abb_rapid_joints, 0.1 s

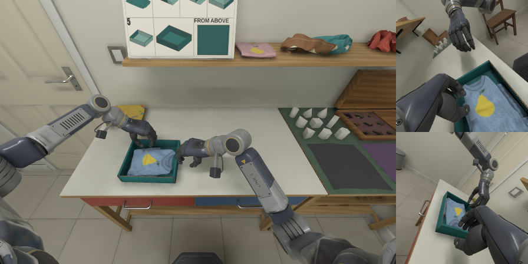R joints 18 30 -45 101 -129 76 149, 446 43 931, 9 23 -97, 32 91 25, 27, tips 14 26 124, 21 68 125, 4 68 126, -12 69 122, -27 70 109. L joints 48 81 -93 62 121 -71 -78, 548 227 918, 1 -3 -100, -11 99 -3, 22, tips 15 -29 124, 21 -65 126, 4 -66 125, -13 -66 122, -27 -68 109. Torso joints 583. Base. Head 0 46. Camera 115 1 1445, 70 0 -72, 0 -100 0
T_ROB_R: MoveAbsJ [18.3,30.0,-45.3,100.8,-128.5,76.2,149.4], vmax, fine, tool0;
T_ROB_R: g_MoveTo 27.1;
T_ROB_R: Set_thumb [14.5,26.0,124.4];
T_ROB_R: Set_index [21.3,68.3,125.4];
T_ROB_R: Set_middle [3.8,68.0,125.5];
T_ROB_R: Set_ring [-12.5,68.8,121.6];
T_ROB_R: Set_little [-27.4,70.5,109.2];
T_ROB_L: MoveAbsJ [47.9,80.7,-92.8,62.1,121.2,-71.5,-77.8], vmax, fine, tool0;
T_ROB_L: g_MoveTo 22.0;
T_ROB_L: Set_thumb [15.2,-28.5,124.3];
T_ROB_L: Set_index [20.9,-65.3,125.6];
T_ROB_L: Set_middle [4.2,-65.8,125.0];
T_ROB_L: Set_ring [-12.9,-65.8,121.9];
T_ROB_L: Set_little [-27.4,-67.6,109.4];
Set_torso [582.7];
Set_base [0.0,0.0,0.0];
Set_head [-0.1,45.8];

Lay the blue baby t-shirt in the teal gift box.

T_ROB_R: MoveAbsJ [20.2,29.5,-45.0,100.9,-126.6,77.7,146.5], vmax, fine, tool0;
T_ROB_R: g_MoveTo 27.3;
T_ROB_R: Set_thumb [14.7,26.5,124.5];
T_ROB_R: Set_index [21.2,68.4,125.3];
T_ROB_R: Set_middle [3.8,68.1,125.5];
T_ROB_R: Set_ring [-12.5,68.9,121.5];
T_ROB_R: Set_little [-27.5,69.8,109.2];
T_ROB_L: MoveAbsJ [46.4,80.6,-94.5,65.7,119.5,-68.8,-75.3], vmax, fine, tool0;
T_ROB_L: g_MoveTo 22.3;
T_ROB_L: Set_thumb [15.3,-28.0,124.3];
T_ROB_L: Set_index [20.9,-65.2,125.6];
T_ROB_L: Set_middle [4.3,-65.8,124.7];
T_ROB_L: Set_ring [-12.9,-65.7,121.9];
T_ROB_L: Set_little [-27.2,-68.1,109.4];
Set_base [0.0,-0.1,0.0];
Set_head [0.0,45.7];
